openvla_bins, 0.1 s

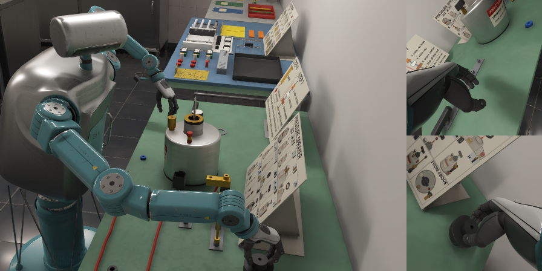R 150 326 1104, -6 87 48, 97 -7 25, 35, tips 15 21 124, 24 71 125, 6 71 125. L -165 -105 1839, -7 87 48, -81 -33 48, 40, tips 15 -19 124, 24 -74 125, 7 -75 125. Base. Camera 868, 6 -88 -48

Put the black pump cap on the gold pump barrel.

113 122 126 128 128 128 55 128 128 128 128 128 128 128 128 128 128 128 128 128 128 128 106 128 128 128 128 128 128 128 128 128 128 128 128
